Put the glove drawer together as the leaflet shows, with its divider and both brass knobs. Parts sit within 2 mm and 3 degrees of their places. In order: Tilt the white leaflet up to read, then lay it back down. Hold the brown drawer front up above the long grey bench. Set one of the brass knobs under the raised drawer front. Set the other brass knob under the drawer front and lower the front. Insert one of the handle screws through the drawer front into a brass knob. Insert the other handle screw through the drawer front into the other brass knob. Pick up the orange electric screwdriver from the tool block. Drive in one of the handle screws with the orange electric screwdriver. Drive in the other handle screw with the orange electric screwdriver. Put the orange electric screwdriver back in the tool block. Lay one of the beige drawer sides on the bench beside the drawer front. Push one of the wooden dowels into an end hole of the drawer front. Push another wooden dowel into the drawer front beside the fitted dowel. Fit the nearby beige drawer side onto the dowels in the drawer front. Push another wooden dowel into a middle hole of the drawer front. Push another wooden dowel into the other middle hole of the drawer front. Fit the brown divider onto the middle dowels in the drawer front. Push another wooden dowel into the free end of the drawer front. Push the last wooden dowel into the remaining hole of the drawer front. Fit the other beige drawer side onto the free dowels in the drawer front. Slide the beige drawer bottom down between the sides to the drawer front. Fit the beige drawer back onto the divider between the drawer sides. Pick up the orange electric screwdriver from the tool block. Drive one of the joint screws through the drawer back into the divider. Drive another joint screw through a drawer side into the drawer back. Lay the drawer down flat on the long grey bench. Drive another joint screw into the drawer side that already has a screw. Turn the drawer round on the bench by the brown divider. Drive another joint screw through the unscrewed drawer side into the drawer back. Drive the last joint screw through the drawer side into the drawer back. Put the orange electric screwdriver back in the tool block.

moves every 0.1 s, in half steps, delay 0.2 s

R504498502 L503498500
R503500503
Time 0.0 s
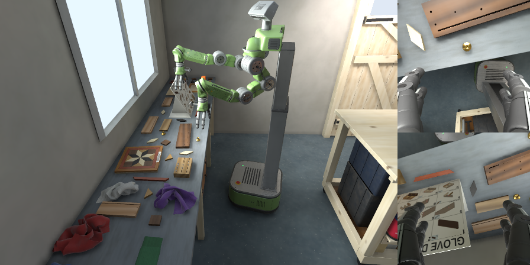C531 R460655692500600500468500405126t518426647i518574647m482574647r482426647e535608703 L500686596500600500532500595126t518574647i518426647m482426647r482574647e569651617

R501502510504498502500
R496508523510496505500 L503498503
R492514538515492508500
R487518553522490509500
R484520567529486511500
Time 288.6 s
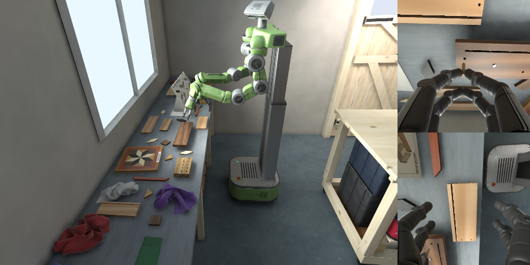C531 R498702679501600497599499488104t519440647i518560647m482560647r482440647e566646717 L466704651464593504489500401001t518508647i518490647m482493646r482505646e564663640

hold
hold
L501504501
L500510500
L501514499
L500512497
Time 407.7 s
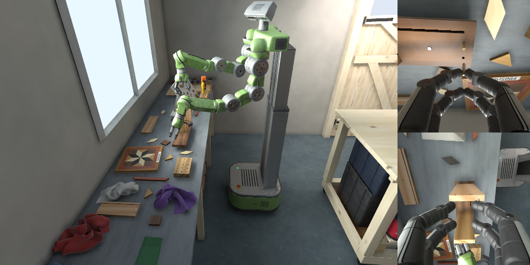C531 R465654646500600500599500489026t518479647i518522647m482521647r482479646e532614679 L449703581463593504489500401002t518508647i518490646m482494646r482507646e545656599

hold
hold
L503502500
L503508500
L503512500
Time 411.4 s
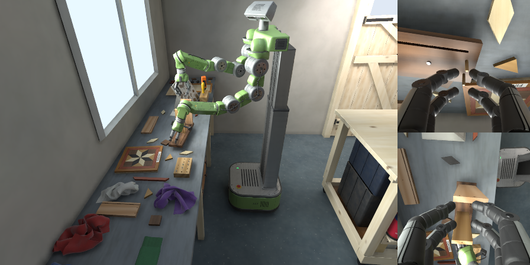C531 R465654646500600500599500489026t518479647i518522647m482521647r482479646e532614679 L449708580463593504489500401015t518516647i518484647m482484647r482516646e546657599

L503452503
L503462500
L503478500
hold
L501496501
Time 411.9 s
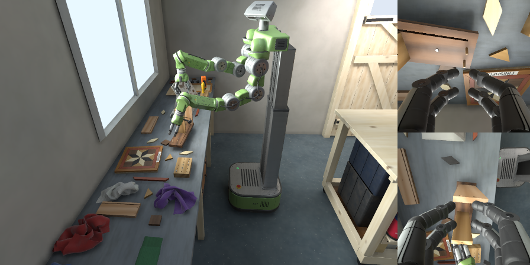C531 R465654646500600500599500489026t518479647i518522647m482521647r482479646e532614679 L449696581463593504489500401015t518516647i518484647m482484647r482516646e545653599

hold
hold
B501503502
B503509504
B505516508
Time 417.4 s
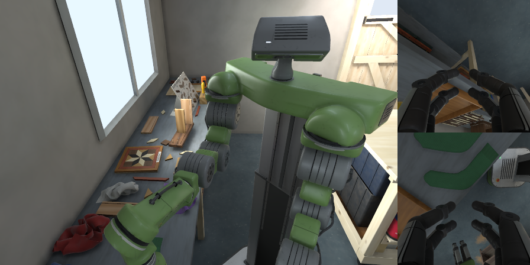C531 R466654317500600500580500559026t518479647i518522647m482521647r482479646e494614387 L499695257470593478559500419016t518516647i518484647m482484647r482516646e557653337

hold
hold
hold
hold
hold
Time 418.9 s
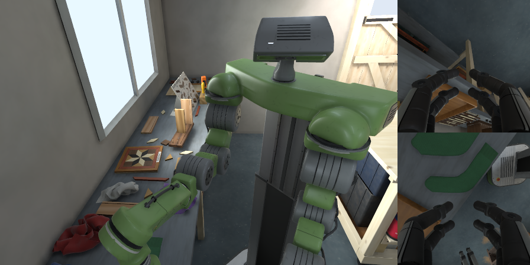C531 R461657322500600501588500548038t518473647i518527647m482527647r482473647e492617389 L501695254470593478560500420016t518516647i518484647m482484647r482516646e558653334

R432538605503550500500t500482500i500519500m500518500r500481500
R430538607503550500500t500486499i500515499m500515499r500485499
R430538607503550500500r500490499e478532556 Le497498497
R432538605503550500500r500495500e480530552
R430538607503550500500m500502500e480530549 Le499498499
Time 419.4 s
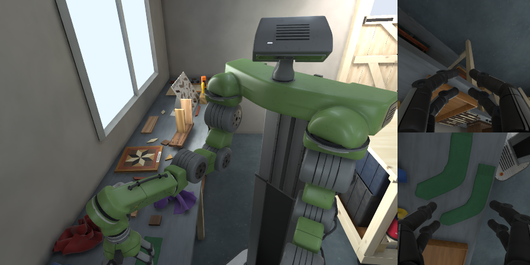C531 R442668348501600502600499505092t518446647i518554647m482553647r482447647e487625406 L501695254470593478560500420016t518516647i518484647m482484647r482516646e558653334

R430538607503550500500i500501500
R432538608501548501500
R433538607501548501500
R434538608501548501500
R436536607501548501500
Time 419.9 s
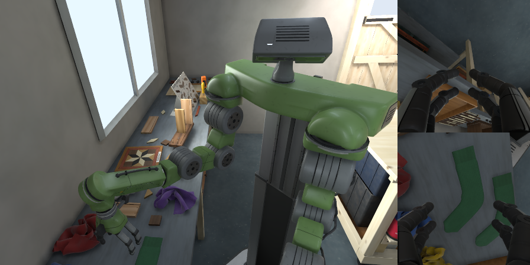C531 R424678375503600503592498461099t518442646i518558647m482558646r482441647e482632420 L501695254470593478560500420016t518516647i518484647m482484647r482516646e558652334

R434536608501548501500
R434536608501548501500
R436536607501550501500
R436536607503550503500
R434536608501552504500
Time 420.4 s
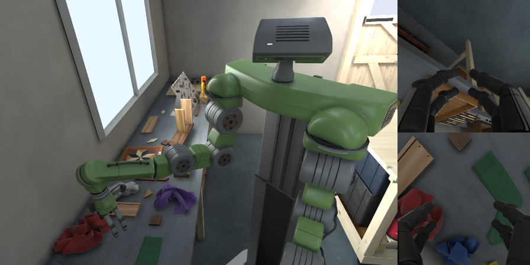C531 R406688403504600502567499426099t518442646i518558647m482558646r482441647e475636431 L501695254470593478560500420016t518516647i518484647m482484647r482516646e558652334

R434536605500552503500
R436536607500552503500
R437536606501550504500
R443534600501548507500
R452528592501542507500
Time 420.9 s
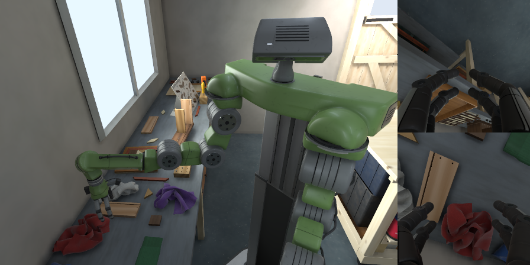C531 R389698430504600500526499403099t518442646i518558647m482558646r482441647e463638441 L501695255470593478560500420016t518516647i518484647m482484647r482516646e558652334

R462522574500534506500
R473514553501524504500
R486506526501512504500
hold
R503496500501500501500
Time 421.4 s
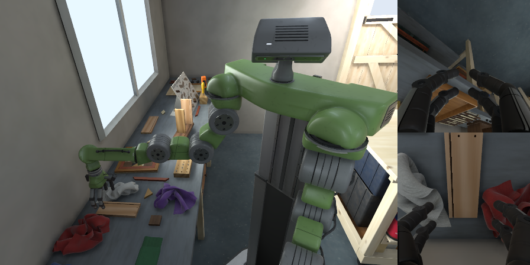C531 R377705452501600500492500400099t518442646i518558647m482558646r482441647e454636451 L501694255470593478560500420016t518516647i518484647m482484647r482516646e558652334

hold
R503502497
R506526492
R509552486
R509566489
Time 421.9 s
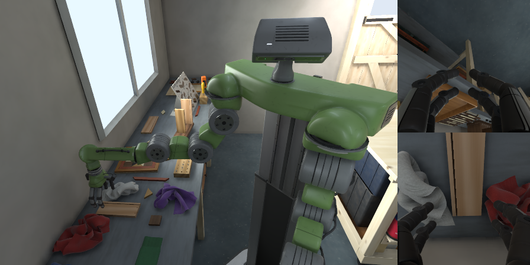C531 R376706453500600500490500400099t518442646i518558647m482558646r482441647e454636451 L501695255470593478560500420016t518516647i518484647m482484647r482516646e558652334

R503564494
R501554499
R503542500
R503524500
hold
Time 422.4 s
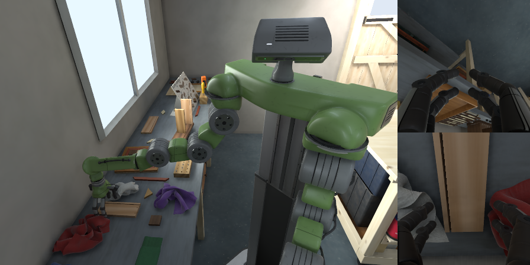C531 R377721451501600500490500400099t518442646i518558647m482558646r482441647e453642450 L501695255470593478560500420016t518516647i518484647m482484647r482516646e558652334

R506502500
hold
hold
Rt500503500i500497500m500496500r500502500
Rt500509500i500491500m500491500r500508500
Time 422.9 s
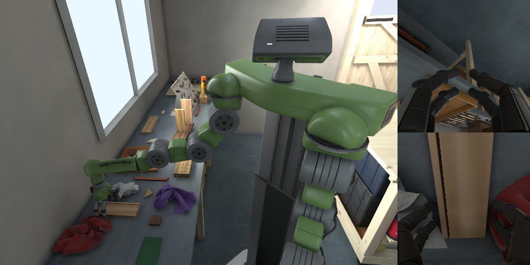C531 R377724451500600500490500400099t518442646i518558647m482558646r482441647e453643450 L501695255470593478560500420016t518516647i518484647m482484647r482516646e558652334

Rt500512500i500488500m500487500r500512500
Ri500488500m500486501r500512500
Rt500505500i500489500m500486501r500512500
Rt500502501i500488500m500486501r500511500
Rt500521498i500463492m500461493r500536493
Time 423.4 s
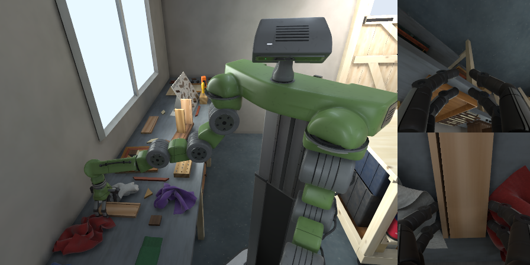C531 R377724451499600500490500400078t518453646i518546646m482549646r482453647e453643450 L501695255470593478560500420016t518516647i518484647m482484647r482516646e558652334

Rt500539491i500443478m500441479r500557479
R504498502t500544487i500438472m500438473r500563473
R504482502t500545486i500438471m500438472r500564472
R504464502t500545486
R501448501
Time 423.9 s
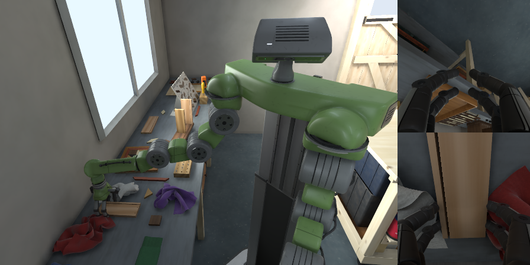C531 R377723451500600500490500400073t518454646i518543646m482544646r482455646e453643450 L501695255470593478560500420016t518516647i518484647m482484647r482516646e558652334

R503448500r500563471
R503464500e499494499
hold
hold
hold
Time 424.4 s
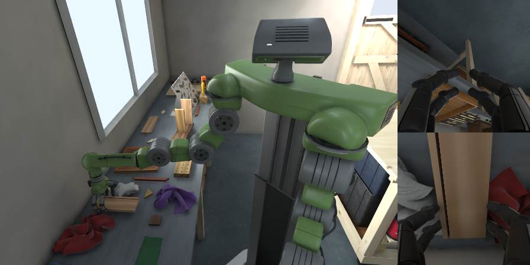C531 R377714451500600500490500400072t518455646i518543646m482544646r482455646e454641450 L501695255470593478560500420016t518516647i518484647m482484647r482516646e558653334

hold
hold
R506496497
hold
R504496496
hold
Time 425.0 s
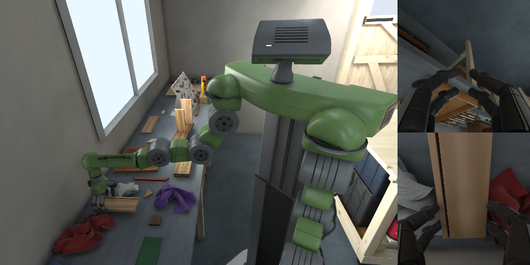C531 R377714451500600500490500400072t518455646i518543646m482544646r482455646e454641450 L501695255470593478560500420016t518516647i518484647m482484647r482516646e558653334

hold
hold
R503470500 L485490522508502503500t500506500i500494500m500494500r500506500
R504442493500502497500 L465480547520504506500t500509500i500491500m500491500r500509500
R515434467499508493500e498476486 L444472572528504509500
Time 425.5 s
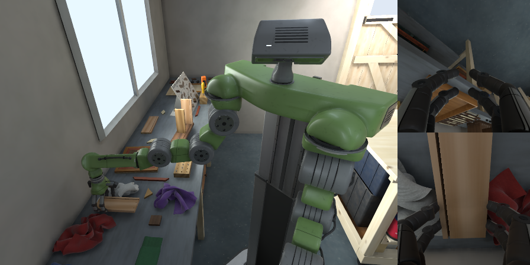C531 R378714451500600500490500400072t518455646i518543646m482544646r482455646e455641450 L501695255470593478560500420016t518516647i518484647m482484647r482516646e558653334

R529444434496516487500e499480473 L434466584534506512500i500495500e487480498
R540452408492522483500 L425462592538508514500
R547460395492526480500e500486462 L425464595541508514500
R552466388492528480500 L423462597542508513500
R554476389489528480500e507494461 L423462599543508514500
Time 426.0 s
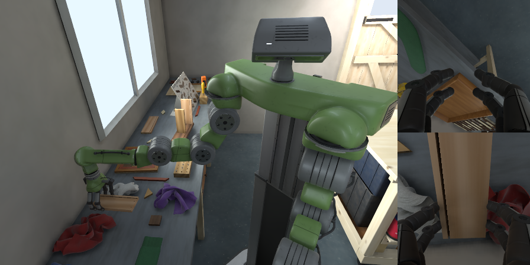C531 R382701439507600497480499402072t518455646i518543646m482544646r482455646e455636445 L486688273462592501556524420033t518525647i518475647m482475647r482525646e553648334

R556480387488528481500 L423458599543508514500
R557486389486528480500e512502466 L425460601542508513500
R560490389486528480500 L425460601542508513500
R560492389486528480500e514510468 L425460598541508514500e465476500
R560490389486528480500 L429462594539506513500e465490500
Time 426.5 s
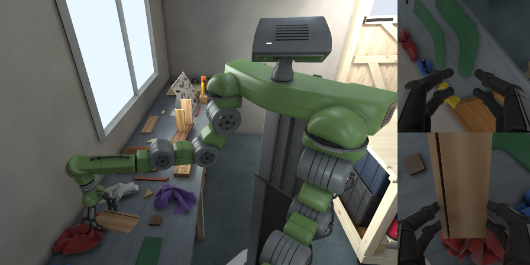C531 R396694410520597486456496410072t518455646i518543646m482544646r482455646e459635436 L465678300454581536546557432034t518525647i518475647m482475647r482525646e546639333

R559490390488528478500e514504468 L435466586536506512500
R557490389488530478500e514506468 L450472569531504509500
R557492389486530480500e515510469 L464478550522504506500
R554492397488526481500e518508472 L482488528513502505500
R551494411489524483500
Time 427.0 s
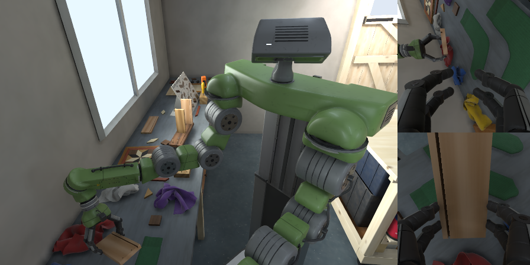C531 R410692381530590470434497425072t518455646i518543646m482544646r482455646e464637428 L447668323450560562537580452034t518525647i518475647m482475647r482525646e538636334

R540494432491518487500
R530496453492514491500
R516496474495508494500
hold
hold
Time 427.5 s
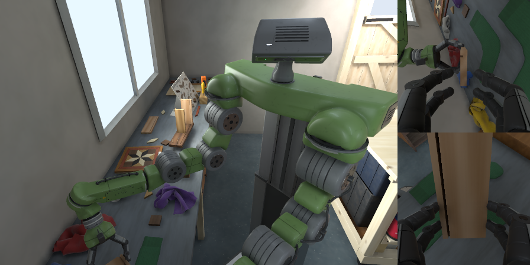C531 R421691359534584457421500438072t518455646i518543646m482544646r482455646e469639422 L445667326449556566535583456034t518525647i518475647m482475647r482525646e536636335

hold
hold
hold
L506498500
hold
hold
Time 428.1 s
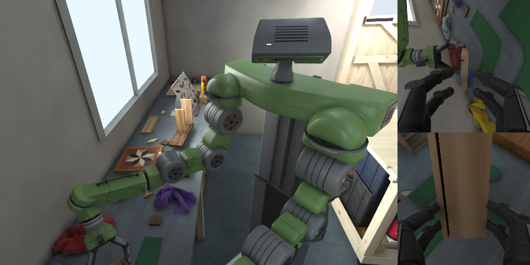C531 R421691358535583455420501440072t518455646i518543646m482544646r482455646e469639422 L444667326449556565535583456034t518525647i518475647m482475647r482525646e536636335

L503500500
hold
hold
L490512518
L475526535e483502511
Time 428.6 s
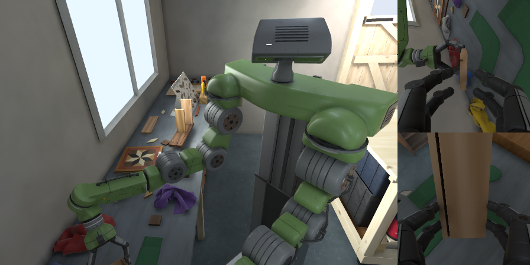C531 R421691358535583455420501440072t518455646i518543646m482544646r482455646e469639422 L445667326449556566535583456034t518525647i518475647m482475647r482525646e536636334

L463540548
L460542554
L460546557
L462542553
L470534544
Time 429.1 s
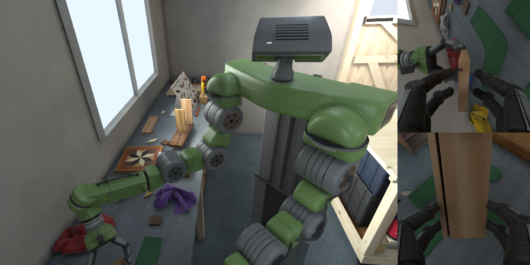C531 R421691358535583455420501440072t518455646i518543646m482544646r482455646e469638422 L437676336449556566535583456034t518525647i518475647m482475647r482525646e533639338

L479524533
L487518524
L491514517
L495506510
L501500504500500500500
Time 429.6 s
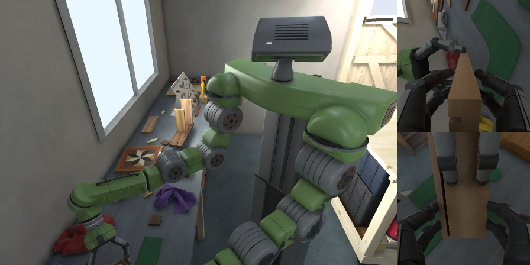C531 R421691358535583455420501440072t518455646i518543646m482544646r482455646e469638422 L429684345449556566535583456034t518525647i518475647m482475647r482525646e529642342

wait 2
Lt500497500i500503500m500503500r500498500
Lt500495500i500505500m500505500r500495500
Lt500495500i500505500m500505500
Lt500495500i500505500m500505500r500495500
Lt500495500i500505500m500505500r500495500
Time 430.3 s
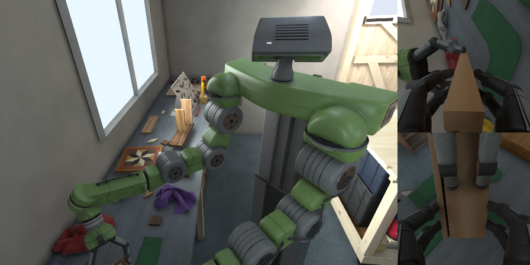C531 R421691358535583455420501439072t518455646i518543646m482544646r482455646e469638422 L429684346449556566535583456029t518522647i518477647m482477647r482523646e529642342

Lt500495500i500505500m500505500r500495500
Lt500495500i500505500m500505500r500495500
Lt500495500i500505500m500505500r500495500
Lt500495500i500505500m500506500r500495500
Lt500500499i500500499m500501500r500495500
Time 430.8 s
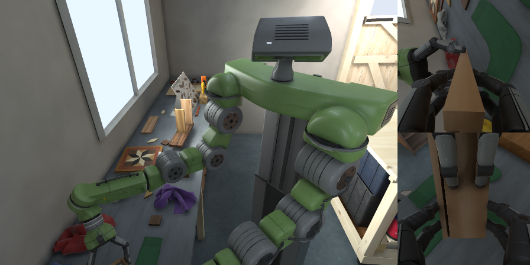C531 R421691358535583455420501439072t518455646i518543646m482544646r482455646e469638422 L429684346449556566535583456014t518514647i518484647m482484647r482516646e529642342

Lt500485493i500521490m500522490r500480491
Lt500472484i500539475m500539474r500463476
Lt500464475i500548461m500549459r500454461
Li500548461m500549459r500454461
L501498501m500548460
Lt500465475m500549459
Li500548460
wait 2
Rt500524496i500464492m500464492r500536492
Rt500499500i500500501m500500501r500500501
Ri500501500m500501500r500499500
Rt500499500i500501500m500501500r500499500
Rt500499500i500501500m500501500r500499500
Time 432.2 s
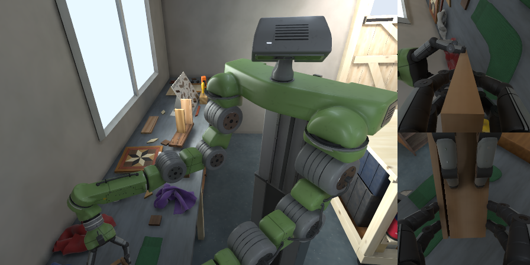C531 R421691358535583456420501439074t518454646i518544647m482545647r482454647e469638422 L429684346450556566535583456007t518510645i518488646m482488646r482511646e528642342

Rt500498500i500501500m500501500r500498500
Rt500492500i500508500m500508500r500492500
Rt500488500i500513500m500513500r500487500
Rr500490500
hold
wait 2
